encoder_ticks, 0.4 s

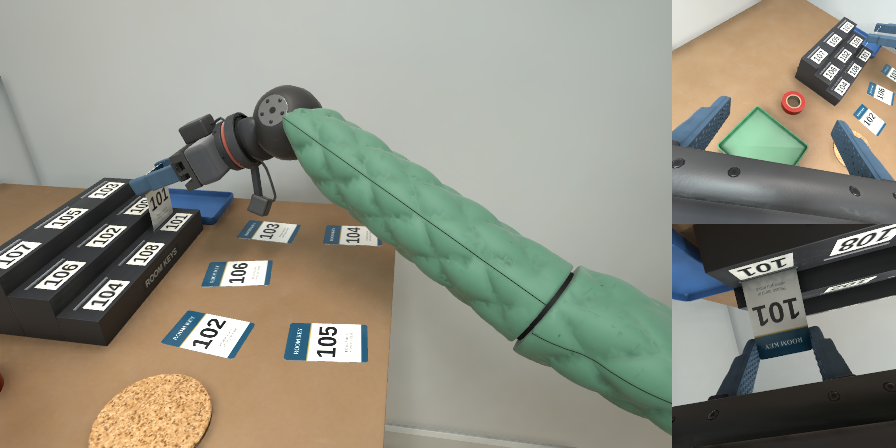R joints 22 -8 -1 87 32 -51 141, 954 -42 106, 77 51 -38, -55 84 1, 53. L joints 49 70 -67 122 39 -38 -142, 745 319 211, 71 -34 -62, -46 -89 -4, 110. Torso joints 777. Camera 410 195 338, 58 -64 -50, -75 -67 -1
2294,1959,2037,3041,2409,1463,3650,53,2610,2848,1282,3431,2489,1612,436,110,777

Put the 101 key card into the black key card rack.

2291,1960,2037,3020,2412,1476,3636,50,2610,2848,1282,3431,2489,1612,436,110,777
